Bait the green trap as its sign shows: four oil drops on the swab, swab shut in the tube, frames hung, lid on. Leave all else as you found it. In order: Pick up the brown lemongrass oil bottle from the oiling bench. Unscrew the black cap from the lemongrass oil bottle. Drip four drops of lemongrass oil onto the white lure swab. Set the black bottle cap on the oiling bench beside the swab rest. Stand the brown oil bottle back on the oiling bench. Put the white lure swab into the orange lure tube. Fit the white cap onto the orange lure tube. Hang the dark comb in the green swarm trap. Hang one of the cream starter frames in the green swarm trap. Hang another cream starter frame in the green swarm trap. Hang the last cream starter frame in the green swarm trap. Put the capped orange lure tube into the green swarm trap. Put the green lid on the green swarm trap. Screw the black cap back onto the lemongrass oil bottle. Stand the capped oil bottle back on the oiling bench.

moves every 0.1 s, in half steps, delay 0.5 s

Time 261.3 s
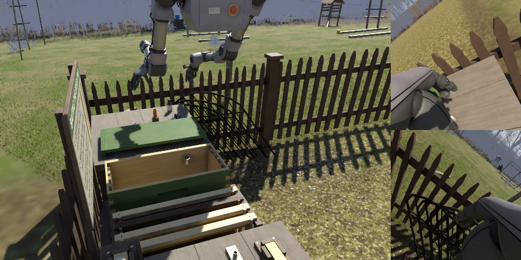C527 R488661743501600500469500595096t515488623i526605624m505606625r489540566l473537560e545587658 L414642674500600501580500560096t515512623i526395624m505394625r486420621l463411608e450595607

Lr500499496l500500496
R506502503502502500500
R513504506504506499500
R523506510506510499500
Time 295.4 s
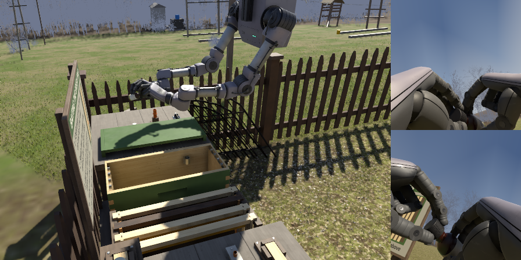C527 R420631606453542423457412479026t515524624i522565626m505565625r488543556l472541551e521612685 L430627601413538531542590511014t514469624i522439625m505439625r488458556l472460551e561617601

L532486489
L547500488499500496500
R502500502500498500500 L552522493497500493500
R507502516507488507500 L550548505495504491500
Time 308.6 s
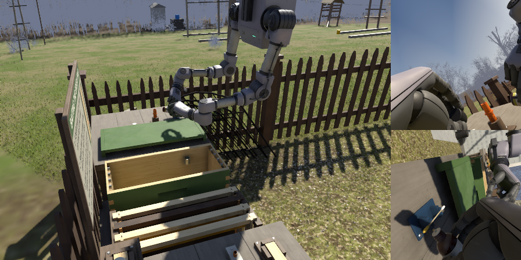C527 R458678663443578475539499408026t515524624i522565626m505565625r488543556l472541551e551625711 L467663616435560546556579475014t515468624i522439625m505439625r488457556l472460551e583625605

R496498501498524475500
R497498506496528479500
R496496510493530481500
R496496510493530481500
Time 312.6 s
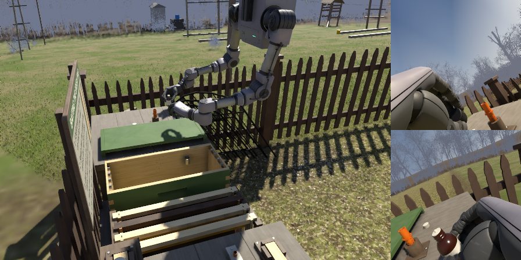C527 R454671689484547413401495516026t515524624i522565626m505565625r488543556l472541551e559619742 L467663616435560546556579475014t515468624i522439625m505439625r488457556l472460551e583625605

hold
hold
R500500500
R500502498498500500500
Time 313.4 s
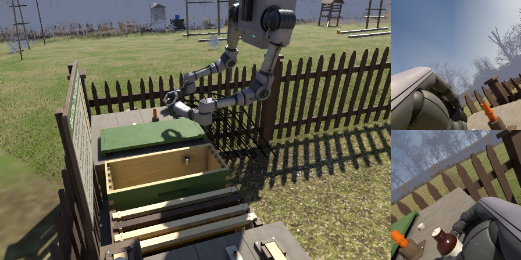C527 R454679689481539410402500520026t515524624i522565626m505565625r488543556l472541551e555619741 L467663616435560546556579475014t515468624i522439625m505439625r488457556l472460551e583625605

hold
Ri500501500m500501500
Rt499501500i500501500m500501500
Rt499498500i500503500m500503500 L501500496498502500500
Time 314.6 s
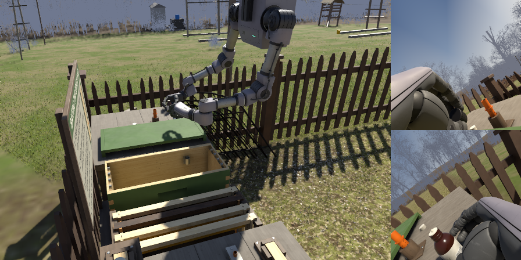C527 R454683690481531407402501520043t515516624i523575625m505575625r488541560l473539554e550619740 L470663609440566546556575466014t515468624i522439625m505439625r488457556l472460551e585625597

R509458589520490503500 L537494415474510475500
R507458589522488502500 L537494415474508475500
R505460588526486503500 L535494417474506473500
R503462588528484503500 L535494417474504473500
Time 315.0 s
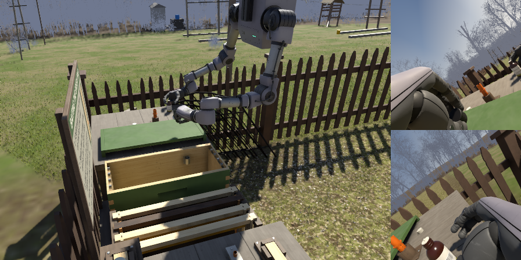C527 R457677702482533407402500520049t515515624i523579625m505578625r489540566l473537559e553612753 L479662588455580540558560445014t515468624i522439625m505439625r488457556l472460551e586623581

R502464584530482503500 L534494421474500473500
R501470577528484503500 L534496423474498473500
R500476567526486503500 L529496430476496475500
R499482553522488504500 L522498445481496480500
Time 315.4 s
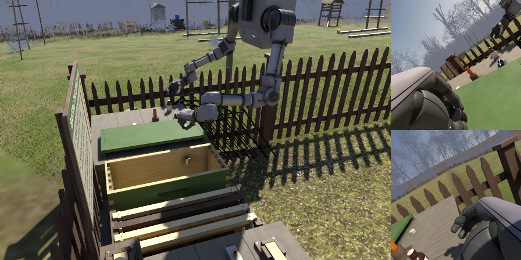C527 R459667724489549414401496510048t515515624i523579625m505578625r489540566l473537560e553598770 L489661566477594523563533430014t515468624i522439625m505439625r488457556l472460551e586620570

R499490528512492502500 L513500470488498488500
R500496510
hold
hold
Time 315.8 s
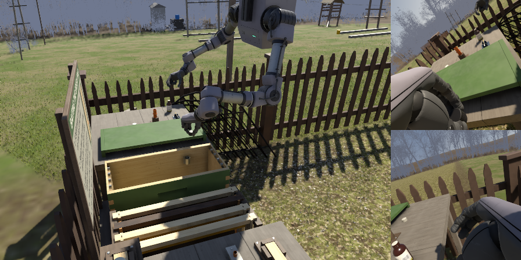C527 R460662740497565424400493499048t515515624i523579625m505578625r489540566l473537560e548582780 L496660551493600507567510427014t515468624i522439625m505439625r488457556l472460551e584617564

hold
hold
R498502498
R499502494 B500499498
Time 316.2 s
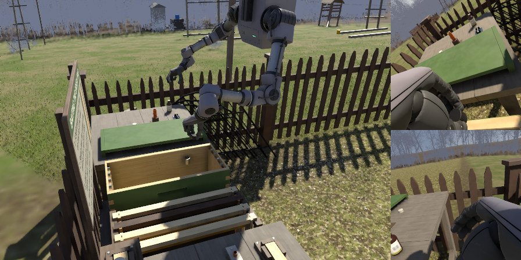C527 R460660745500570429401492493048t515515624i523579625m505578625r489540566l473537560e547579782 L499660545500600500569500427014t515468624i522439625m505439625r488457556l472460551e583616563

R498500487502498500500 B500498497
R495498485 B500496495
R494500479500498500500 B500495493
R493500472500496500500 B500494491
R492500466500496500500 B500493490
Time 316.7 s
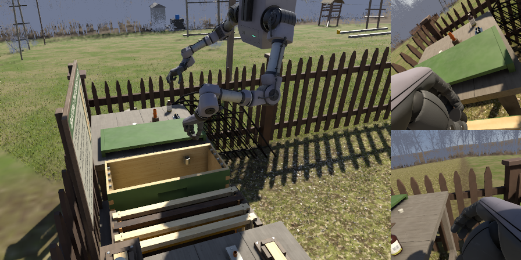C527 R460660745499570429401492493048t515515624i523579625m505578625r489540566l473537560e547580782 L498660545500600500568500427014t515468624i522439625m505439625r488457556l472460551e583616563

R490500462500496500500 B499492489
R489500459500494500500 B499491487
R488500453500494500500 B499490485
R487500449500494500500 B500489483
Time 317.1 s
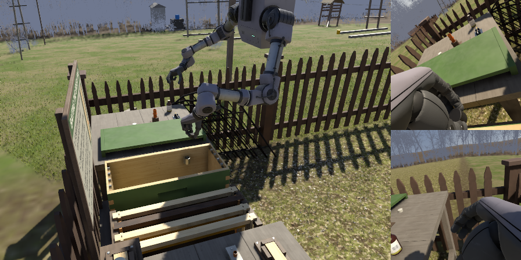C527 R460660745500571429401492493048t515515624i523579625m505578625r489540566l473537560e549582783 L495660549500600500567500426014t515468624i522439625m505439625r488457556l472460551e581616565

R486500443500492500500 B500488482
R484500440500492500500 B499487482
R485500436500492500500 B499486481
R485500436500492502500 B499486480
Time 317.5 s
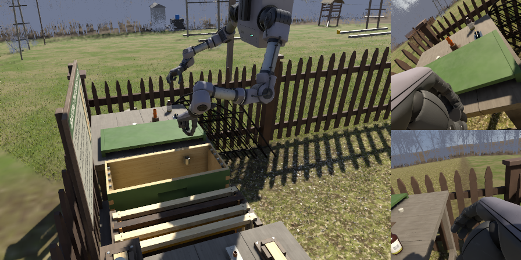C527 R460660745500571429401493493048t515515624i523579625m505578625r489540566l473537560e554588785 L491660556500600500564500423014t515468624i522439625m505439625r488457556l472460551e576616569

R482500430500492502500 B499485478
R482500428500492500500 B499484478
R483500426500492500500 B499484477
R480498427500490500500 B499484477
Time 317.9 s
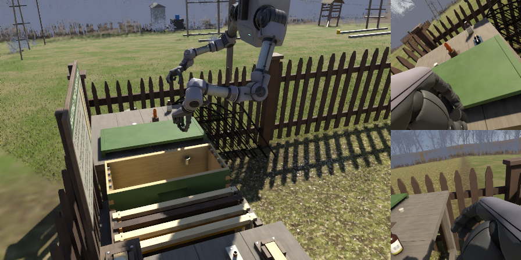C527 R460660745500571429401493493048t515515624i523579625m505578625r489540566l473537560e559597785 L484660567500600500560500420014t515468624i522439625m505439625r488457556l472460551e570616576

R481500422500490500500 B499483476
R481500422500490500500 B499483476
R481500422500490500500 B499483475
R481500422500490500500 B499483475
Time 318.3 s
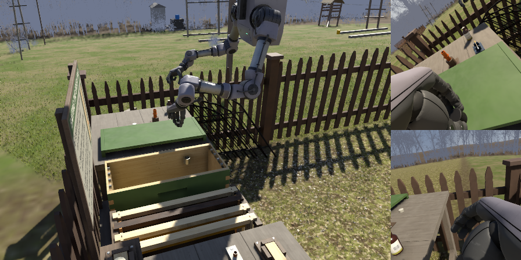C527 R460660745499571429401492493048t515515624i523579625m505578625r489540566l473537560e563608782 L476660581500600500554500416014t515468624i522439625m505439625r488457556l472460551e563616584

R481500422500490500500 B499483476
R481500424500490500500 B499483476
R481500426500490500500 B499483476
R483500426500490500500 B499484477
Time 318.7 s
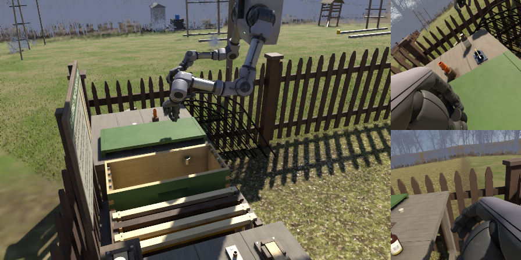C527 R460660745500571429401492493048t515515624i523579625m505578625r489540566l473537560e564616777 L469660597500600500548500412014t515468624i522439625m505439625r488457556l472460551e556616593

R483500426500492500500 B499484477
R482500428500492500500 B500485478
R484500432500492500500 B500485479
R483498434500492500500 B499485479
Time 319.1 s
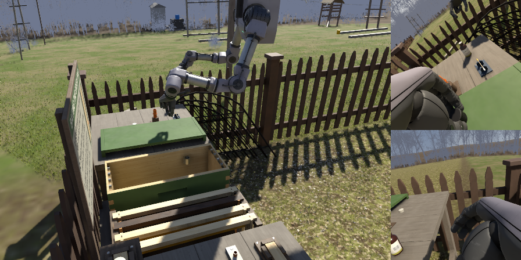C527 R460660745500570429401492493048t515515624i523579625m505578625r489540566l473537560e564621772 L463660613500600500541500409014t515468624i522439625m505439625r488457556l472460551e549616603

R485500436500492500500 B499486480
R486500441500492500500 L502500500502498500500 B499487481
R485500445500492500500 B499488483
R487500447500492500500 B499489484
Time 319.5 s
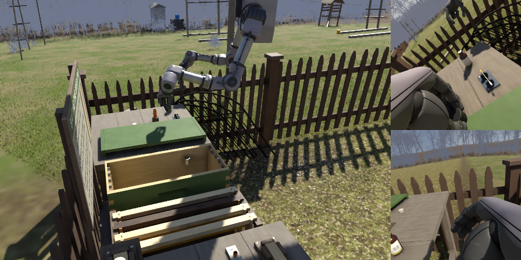C527 R459660745500570429401492493048t515515624i523579625m505578625r489540566l473537560e563623767 L459660628500600500535500406014t515468624i522439625m505439625r488457556l472460551e544616613

R490500456502494500500 B500490485
R489500457500496500500 B500491486
R490498462500496500500 B500492488
R491500468500496500500 Lt505466485i498522490 B500493490
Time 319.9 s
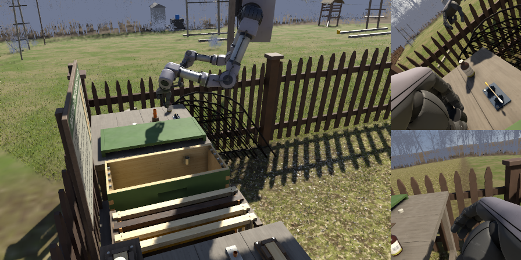C527 R459660745500570429401492493048t515515624i523579625m505578625r489540566l473537560e562623763 L456660642500600500530500405014t515468624i522439625m505439625r488457556l472460551e540616621

R493502472500496500500 B500494492
R494500479 B499495493
R497500483500498500500 B499496495
R500500490 B500497497
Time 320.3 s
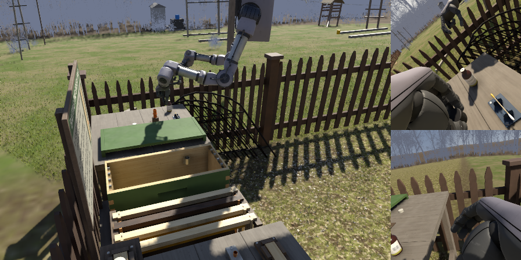C527 R459660745500570429401492493048t515515624i523579625m505578625r489540566l473537560e562622761 L454660651500600500526500404014t515468624i522439625m505439625r488457556l472460551e538616626

R499500494 B500499498
hold
R500500498
hold
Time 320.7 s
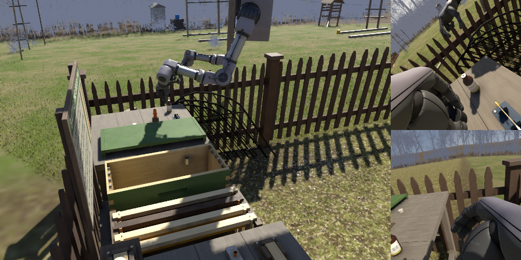C527 R460660745500570429401492493048t515515624i523579625m505578625r489540566l473537560e562622761 L454660656500600500524500403014t515469624i522440625m505439624r488457556l472460551e537616630

hold
R500500500 L500522500
L500546500498500498500
L500570502
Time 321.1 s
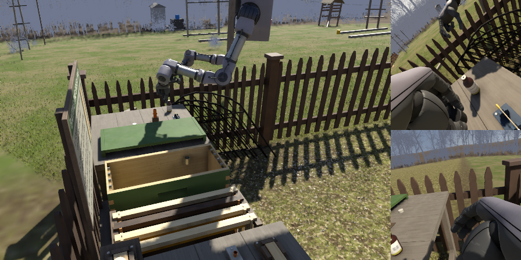C527 R460660745500570429401492493048t515515624i523579625m505578625r489540566l473537560e562621761 L454660657500600500524500403014t515469624i522440625m505439624r488457556l472460551e537616630

L499580504
L502582502498502500500
L500570500
L498552500
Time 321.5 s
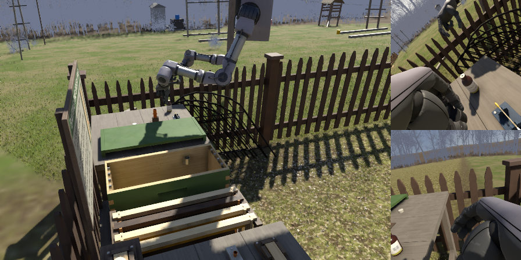C527 R460660745500570429401492493048t515515624i523579625m505578625r489540566l473537560e562621761 L454665657501600500524500403014t515469624i522440625m505439624r488457556l472460551e536617632

L500538500500500500500t504473489i499516493m500512494
L502528500t501490497i500506498m500504498
L500520500t500501500i500499500m500499500
L500512500
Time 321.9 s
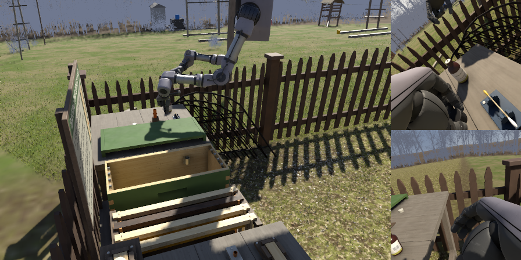C527 R460660745499570429401492493048t515515624i523579625m505578625r489540566l473537560e562621760 L454683657502600499523499403014t515469624i522440625m505439624r488457556l472460551e534617637

Li500499500m500499500
Lt500500499i500499500m500499500
Lt500502500i500497500m500497500
Lt500506500i501492500m500492500r500501503l500501502
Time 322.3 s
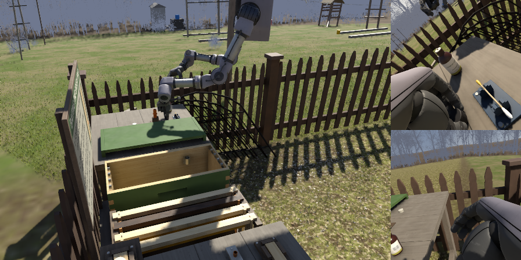C527 R460660745499570429401492493048t515515624i523579625m505578625r489540566l473537560e562621760 L454688657502600499523499403017t515470624i522439625m505438625r488457556l472460551e532617639

L500496500t501508500i501488500m500491500r500501505l501502505
L500472500t501506500i501488500m500494500r500501506l501502507
L500444498t500502500i500495500r500501506
L503418492i500501500r500501505l500500504
L508406491r500501504l500500502
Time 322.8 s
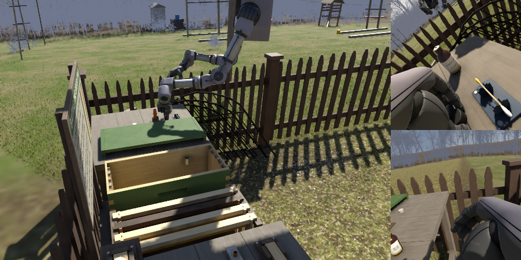C527 R460660745499570429401492493048t515515624i523579625m505578625r489540566l473537560e562621761 L454688657502600499523499403021t514473624i522437625m505436625r488457556l472460551e532616639

L510416490
L512434492
L507466495
L503490496
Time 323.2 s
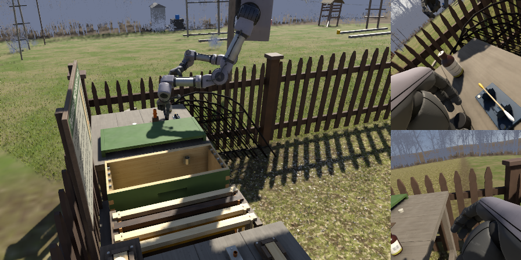C527 R460660745500570429401492493048t515515624i523579625m505578625r489540566l473537560e562621761 L454680657501600499523499403037t515479624i523426625m505429625r489459563l473462558e535617636

hold
hold
Lm500500501
Lt500503501i500495502m500504498
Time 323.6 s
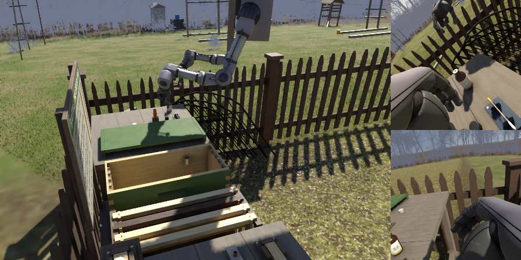C527 R460660745500570429401492493048t515515624i523579625m505578625r489540566l473537560e562621761 L456664655501600499523499403035t515478624i523428625m505429625r489460566l473462559e538617630

Lt500513502i501485503m500516487
Lt500525501i502474501m500524470
Lt501528499i503473498m500523456
Lt501522497m500513467
Lm500502482
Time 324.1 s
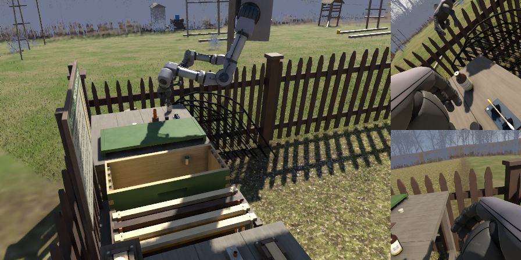C527 R460660745499570429401492493048t515515624i523579625m505578625r489540566l473537560e562621761 L456664655502600499523499403037t515480625i523425626m505431624r489460566l473462559e538616629

Lm500500492
hold
hold
hold
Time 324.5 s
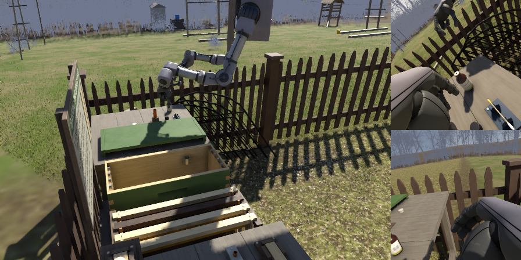C527 R460660745500570429401492493048t515515624i523579625m505578625r489540566l473537560e562621761 L456664655502600499523499403065t515507624i526398625m505456582r489460566l473462559e538616629

hold
hold
L502504500497486495500t499493501i499505501
L504508501492472488500t499490501i499509501
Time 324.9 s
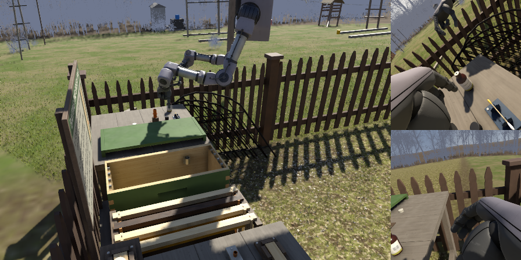C527 R460660745499570429401492493048t515515624i523579625m505578625r489540566l473537560e562621761 L456664655502600499523499403071t515512623i526396625m505456574r489460566l473462559e538616629

L508510501490466486500t500487501i499511501
L506508499490466488500t500489498i499511499
L507510497492466490500t500489492i499510494
L507510497492466490500t500489488i499510490
L507510497492464490500t500489486i499510487
L506510499492464490500t500490490i499509489
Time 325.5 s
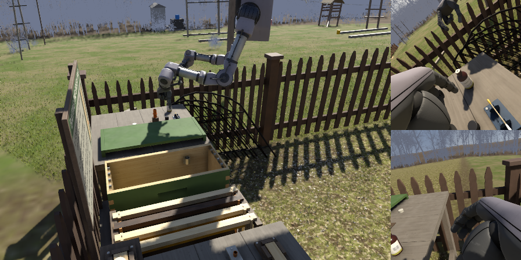C527 R460660745500570429401492493048t515515624i523579625m505578625r489540566l473537560e562621761 L457665655507600496535494407059t515504624i525403626m505456574r489460566l473462559e540618631

L509510497491466492500t500489495i499510493
L509510497491466494500t500490498i499510497
L509510497493464495500t500490500i499510499
L508510499495464495500t500490500i499510500
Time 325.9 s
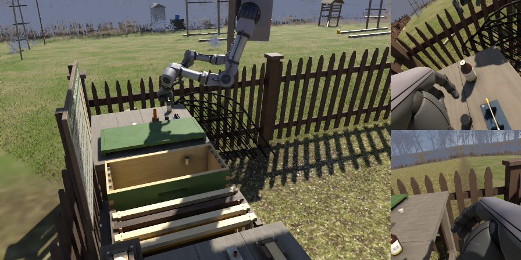C527 R460660745500570429401492493048t515515624i523579625m505578625r489540566l473537560e562621761 L459667654517598493557484420037t515489616i524417619m505456574r489460566l473462559e543620635

L509512497492464497500i499505500
L509512497492464499500i499505500
L509510497494464499500t501503499i500505498m500500499
L509510495494464501500t500507500i500501500m500500499
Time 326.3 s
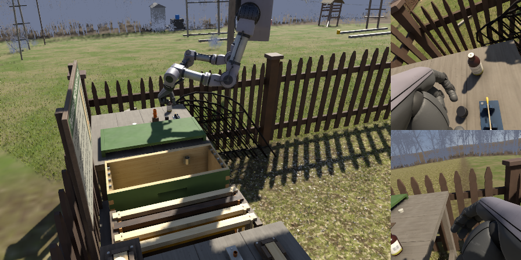C527 R460660745500570429401492493048t515515624i523579625m505578625r489540566l473537560e562621761 L461669654524597493575476439018t515476608i523430610m505456574r489460566l473462559e546622638

L511510496494464501500t500503500i500500501m500501500
L511510498495466503500t500497500i500499501m500500501
L511512498495464505500t501491498i500507497m500500499r500500499l500500499
L511512498495464505500t500498500i500500499m500499500r500500501l500500501
